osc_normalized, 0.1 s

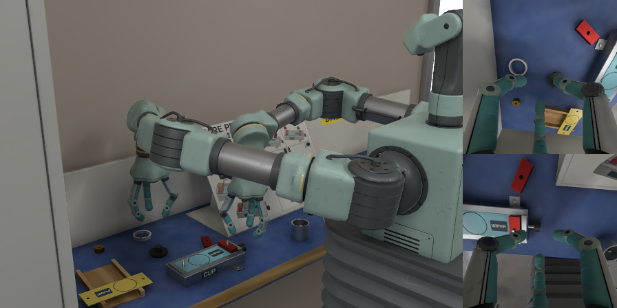R 438 105 73, 3 1 -100, -50 -87 -2, 49, tips 0 -33 147, 28 16 147, -28 16 147. L 639 236 96, 0 0 -100, -83 -56 0, 51, tips 0 34 147, 29 -17 147, -30 -17 147. Base. Camera -401 982 672, 67 -67 -32, -70 -71 -1

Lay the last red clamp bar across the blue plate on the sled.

[-0.004, -0.176, 0.011, -0.005, 0.002, 0.068, 0.30, 0.000, 0.000, 0.000, 0.000, 0.000, 0.000, 0.000, 0.000, 0.000, -0.082, -0.105, -0.035, 0.001, 0.000, -0.029, 0.27, 0.000, 0.000, 0.000, 0.000, 0.000, 0.000, 0.000, 0.000, 0.000, 0.000, 0.000, 0.000]
